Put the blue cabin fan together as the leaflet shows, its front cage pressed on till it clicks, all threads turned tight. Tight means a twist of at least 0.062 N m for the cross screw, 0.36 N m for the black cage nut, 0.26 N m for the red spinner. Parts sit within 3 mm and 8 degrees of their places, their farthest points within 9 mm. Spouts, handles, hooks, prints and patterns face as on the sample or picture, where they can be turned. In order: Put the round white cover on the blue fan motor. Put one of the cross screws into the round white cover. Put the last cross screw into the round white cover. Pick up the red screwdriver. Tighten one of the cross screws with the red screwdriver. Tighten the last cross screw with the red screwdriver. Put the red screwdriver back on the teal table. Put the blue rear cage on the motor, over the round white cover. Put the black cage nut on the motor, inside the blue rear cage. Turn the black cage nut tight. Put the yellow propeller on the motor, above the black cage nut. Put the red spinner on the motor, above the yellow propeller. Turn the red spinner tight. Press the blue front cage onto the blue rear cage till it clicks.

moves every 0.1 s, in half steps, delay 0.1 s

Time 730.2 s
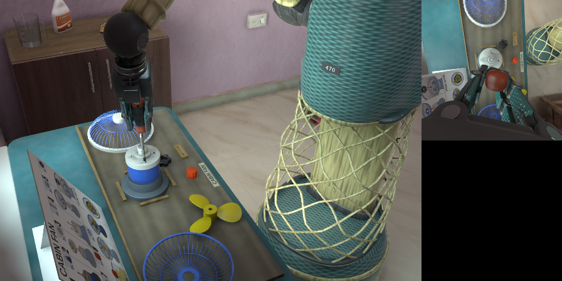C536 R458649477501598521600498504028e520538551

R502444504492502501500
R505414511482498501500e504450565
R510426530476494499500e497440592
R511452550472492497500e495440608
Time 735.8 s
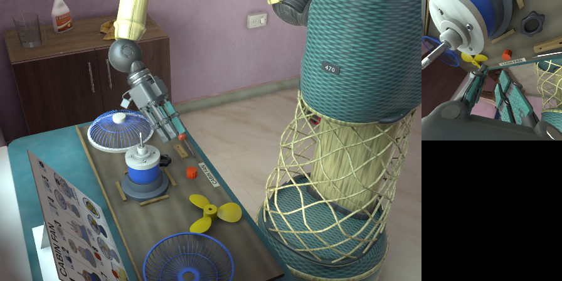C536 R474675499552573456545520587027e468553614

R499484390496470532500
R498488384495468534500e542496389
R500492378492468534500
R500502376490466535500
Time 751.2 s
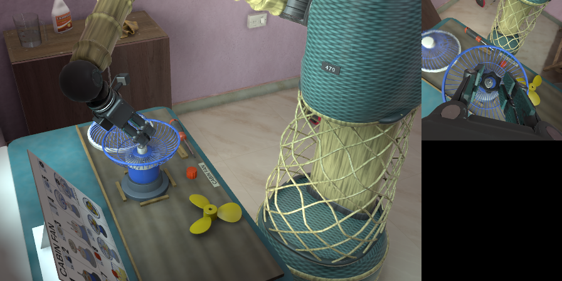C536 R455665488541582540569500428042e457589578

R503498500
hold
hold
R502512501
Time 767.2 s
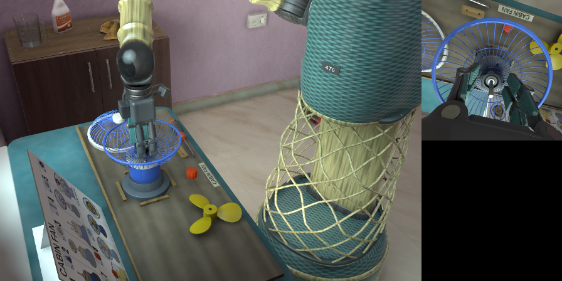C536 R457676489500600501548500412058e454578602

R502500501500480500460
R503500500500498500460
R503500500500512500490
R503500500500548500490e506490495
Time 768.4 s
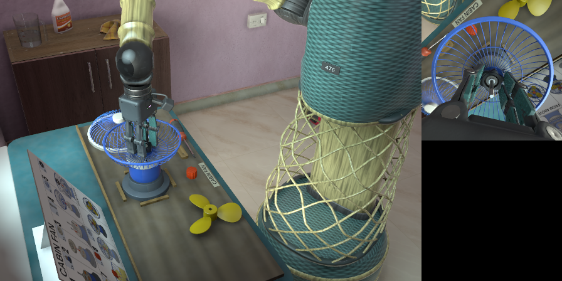C536 R456676489501600500445500417042e460568599

R503506500500612503500
R503506500502614501500e541456468
R503506500502616501500
R503506500502616501500e550454459
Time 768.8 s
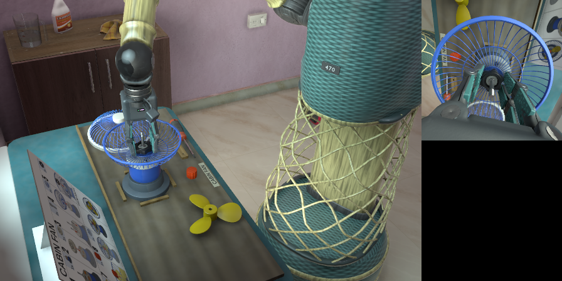C536 R456676489501600499400501496042e470557592

R503506500502618501500e552456456
R503506500502622501500
R503506500503622502500e562456446
R503506500503622502500
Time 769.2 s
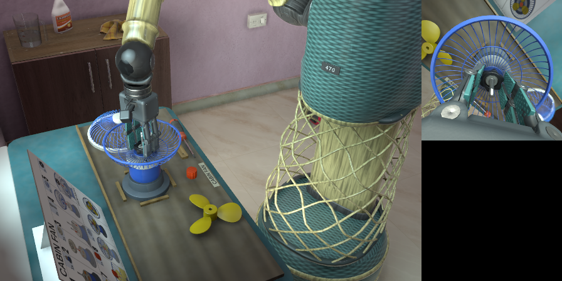C536 R456676489500600499425501566042e479550585

R503506500503622500500
R503506500503622500500e573470437
R503506500504622501500
R504506501503622500500e573482434
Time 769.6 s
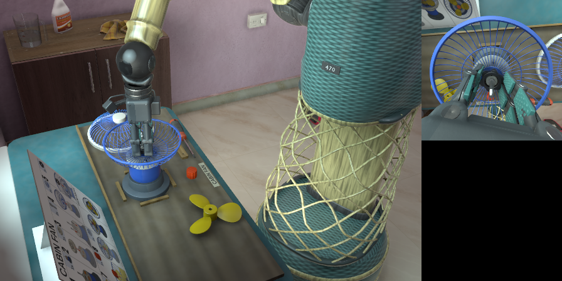C536 R456676489500600499505501600042e493542574

R504506501503622500500
R503506502503622500500e574492433
R502506501503622500500
R502506501503622500500e571504433
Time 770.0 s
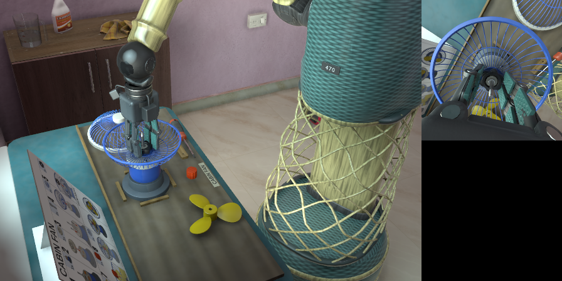C536 R457677489499600499587501549042e512538558

R504506501503622500500
R503506502501622498500
R503506502501622498500e569520437
R503506502501614498500
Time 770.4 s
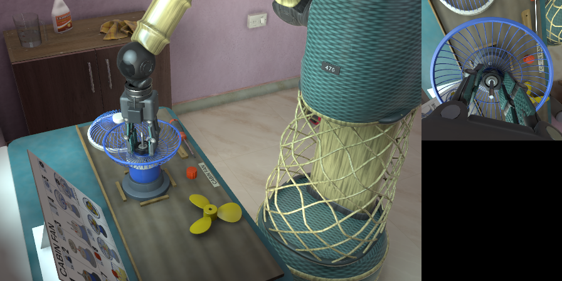C536 R457677489499600499596500473042e524539548

R503506502501574498500
hold
hold
hold
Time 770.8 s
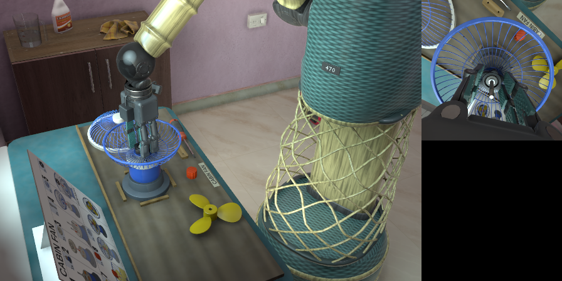C536 R457677489500600500568500427042e533542540

R502502501501500498516
R503500500501492498500
R502500501501450498500e467488528
R502500501500406500500
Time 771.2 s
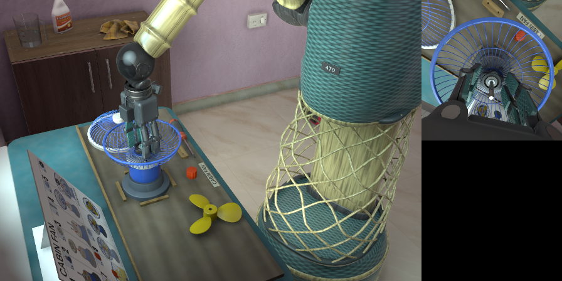C536 R457677489500600500570500429059e533542540

R499500502498384499500
R502500501500380497500e424486563
R501500498501380498500
R500500500500380500500
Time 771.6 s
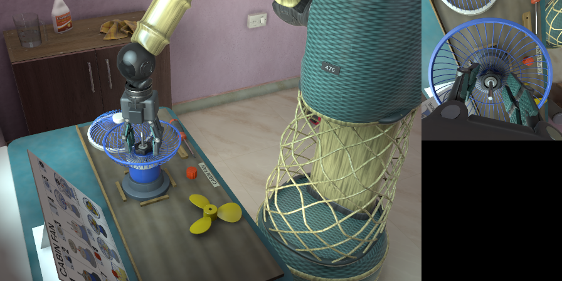C536 R457677489500600500600500510058e516538554

R500500500498380499500e423504565
R500500500500380497500
R499500502500380497500
R501500498500380500500e426520560
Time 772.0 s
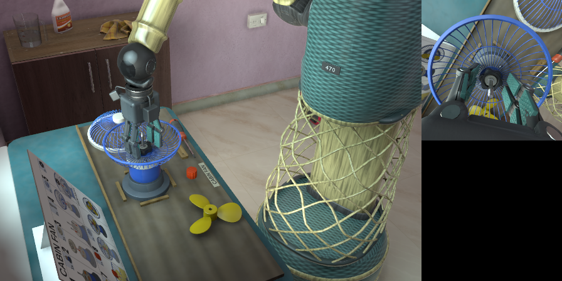C536 R457677489500600500554500584058e500539568

R503500500500380500500
R500500500501380498500
R500500500500380497500e430536555
R501500498500380497500
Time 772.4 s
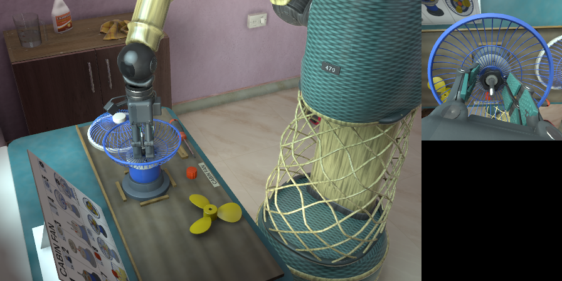C536 R457677489500600500479500598058e489544577

R502500501498380499500e435544551
R502500501500380500500
R500500500500384500500e444546543
R501500498500384500500
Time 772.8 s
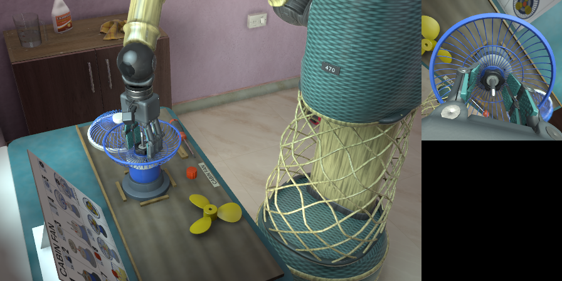C536 R457677490500600500410500544058e475552588

R501500498501386498500
R500502500501386498500e458550531
R500500500498388499500
R502500501498390499500e464546528
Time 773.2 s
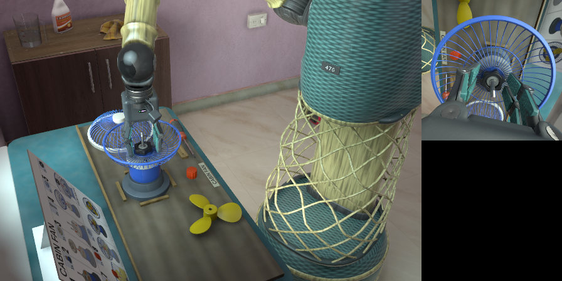C536 R457677489500600500412500452058e463565596

R503498500500390500500
R501500498500390500500e473540517
R501500498501390498500
R500500500501392498500e477538515
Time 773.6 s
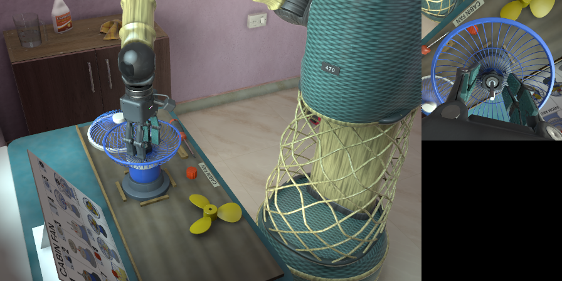C536 R457677489500600500466500406058e459571600

R500500500500392500500
R503500500500392500500e479536515
R503500500500400500460
R500502500500434500460
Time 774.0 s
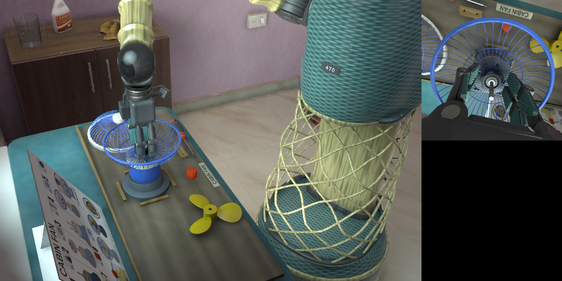C536 R457677490500600500544500410058e454579603

R500500500500474500460
hold
hold
R500500500500502500460
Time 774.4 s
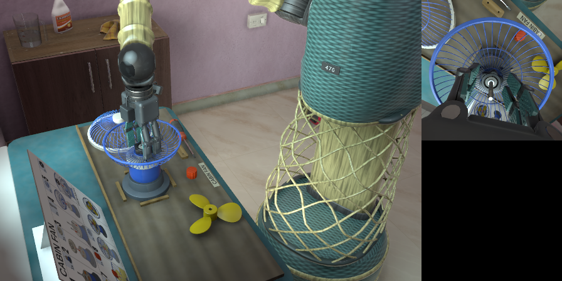C536 R457677490500600500569500427050e453581603

R501500498500502500460
R501500498500500500490
R501500498500504500490
R501502498500540500490
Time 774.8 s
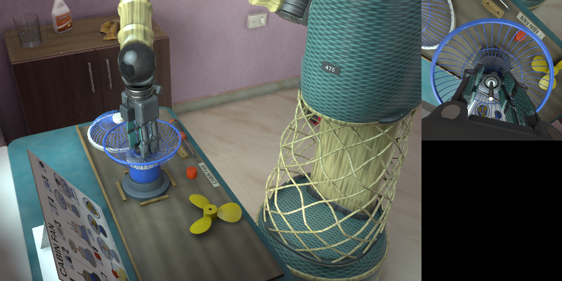C536 R457677490500600500568500427042e453581603

R501502498500582500500e509482494
R501502498500602500500
R501504498500606500500
R500504500500606500500e518468489
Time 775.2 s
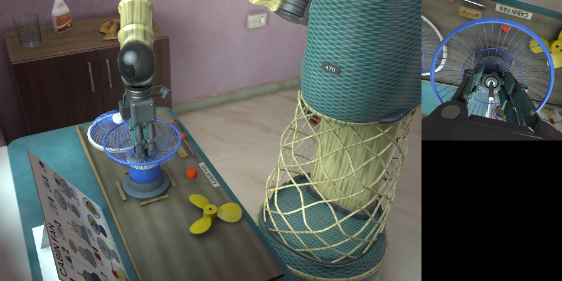C536 R457677490500600500525500403042e455577602

R502506501499608502500
R502506501499608502500e522466487
R502506501499608502500
R502506501499608502500e529462481
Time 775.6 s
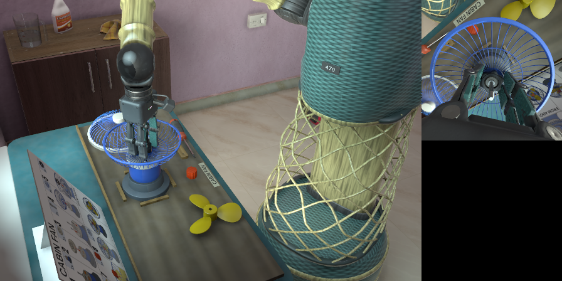C536 R457677489501600500449500414042e460570598

R502506504500606503500
R502506504500606503500e533460475
R502506504500608503500
R502506504500608503500
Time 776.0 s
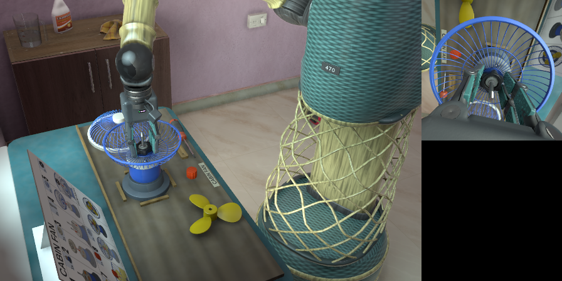C536 R457677489501600499403501477042e466562594

R505506504503606502500e547456463
R505506504503606502500
R505506504503608502500e554458457
R505506504503608502500
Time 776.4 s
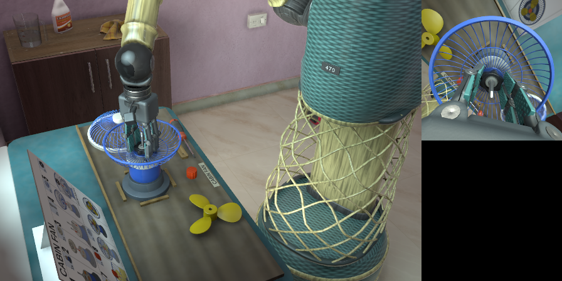C536 R456677489501600499415501553042e475553587

R506506505503606502500
R506506505504606501500e562464446
R506506502504608501500e562470446
R506506502504608501500
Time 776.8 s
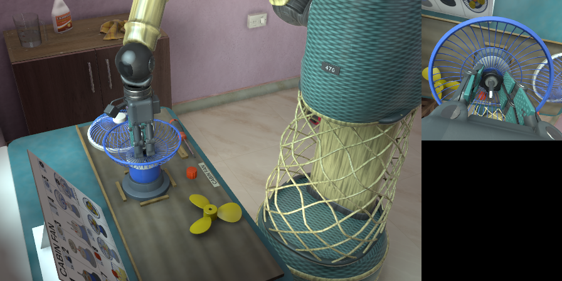C536 R456677489500600499479501598042e487545579

R506506502503606500500
R507506500503606500500e565484441
R507506500503608500500
R506506499503608500500
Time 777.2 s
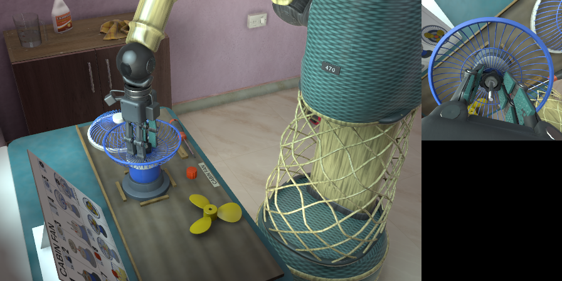C536 R456677489499600499555501584042e500539568

R506506499503606500500e564498440
R506504499503606500500
R504504498501602498500
R504504498501568498500
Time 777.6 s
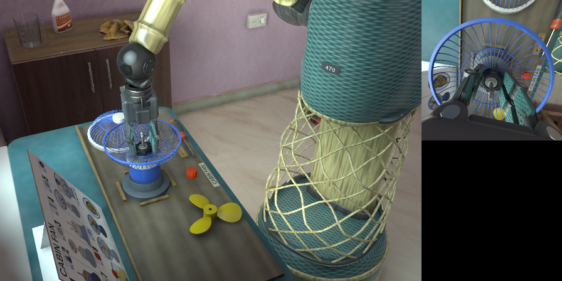C536 R456677489499600499598501519042e515538556

hold
R503504500501504498500
hold
R504504498501500498516
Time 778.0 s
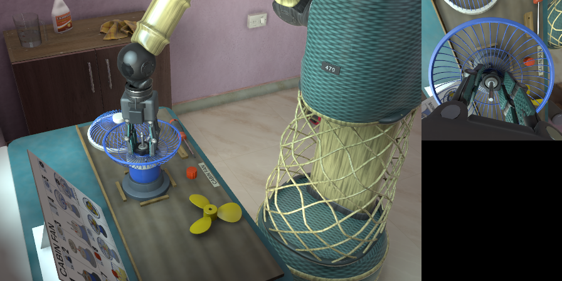C536 R457677489499600499599501489042e520538551

R503502500
R502500501501494498500
R500498500501464498500e473498523
R501498498501428498500
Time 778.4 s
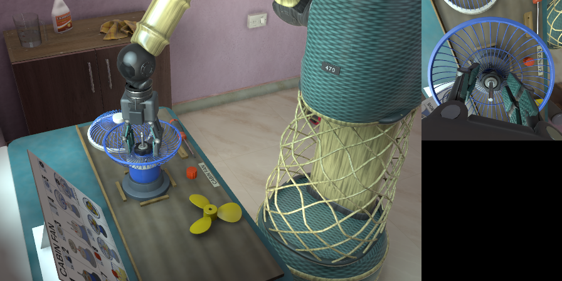C536 R457678489500600500599500490058e520538551

R500500500500410500500
R500500500500406500500e442502549
R501500498500406500500
R500500500500412497460
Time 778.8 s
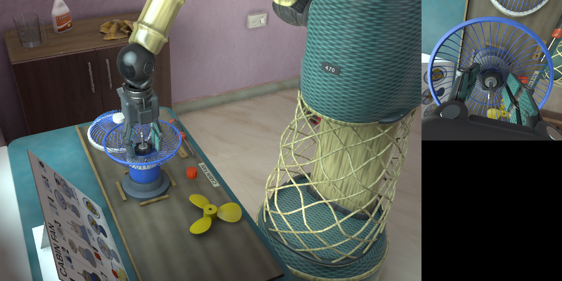C536 R457677489500600500588500548058e510538560

R500500500500442497460
R500500500500478500460
R503500500500496500460
R503500500500506500490
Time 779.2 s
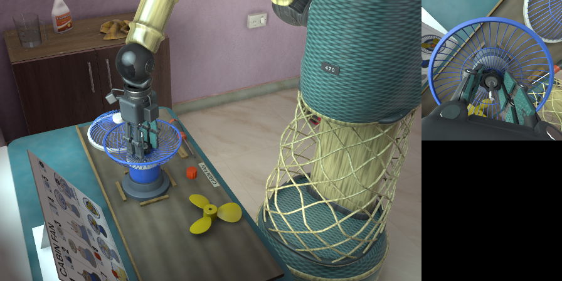C536 R456677489500600500559500581042e502539566

R504502501500538500490
R504504501500572500490e542494464
R504506501502590501500
R503506500502598501500e555498449
